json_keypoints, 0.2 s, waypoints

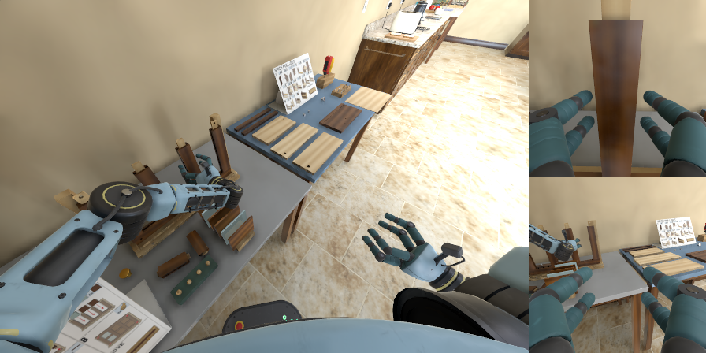R 271 -341 1020, 89 44 -9, 44 -90 -7, 60, tips 19 -38 131, 19 38 131, -19 38 131, -19 -38 131. L 638 191 969, 75 66 -1, 66 -75 -1, 61, tips 19 38 131, 19 -38 131, -19 -39 131, -19 38 131. Base. Camera 129 -14 1466, 63 -10 -77, -16 -99 0
{"right": {"points": [164.5, -394.1, 1030.8, 253.9, -305.1, 1022.3, 289.0, -376.7, 1016.8], "thumb": [19.0, -38.1, 130.7], "index": [18.6, 38.0, 130.9], "middle": [-18.6, 38.4, 131.1], "ring": [-18.6, -38.1, 130.9]}, "left": {"points": [547.8, 112.0, 969.4, 664.7, 160.7, 968.4, 611.6, 221.3, 968.9], "thumb": [18.7, 38.5, 131.1], "index": [18.6, -38.3, 130.8], "middle": [-18.6, -38.6, 130.9], "ring": [-18.6, 37.9, 130.7]}, "base": [0.0, 0.0, 0.000]}

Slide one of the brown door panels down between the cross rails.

{"right": {"points": [164.5, -394.1, 1030.9, 253.9, -304.9, 1022.2, 289.1, -376.9, 1016.8], "thumb": [18.9, -38.7, 131.4], "index": [18.6, 38.1, 130.9], "middle": [-18.6, 39.1, 131.0], "ring": [-18.6, -38.8, 130.8]}, "left": {"points": [539.0, 105.4, 969.8, 655.7, 154.2, 968.7, 602.9, 214.6, 969.2], "thumb": [18.7, 38.7, 131.1], "index": [18.6, -37.9, 130.8], "ring": [-18.6, 39.0, 130.7]}, "base": [0.1, 0.2, 0.000]}
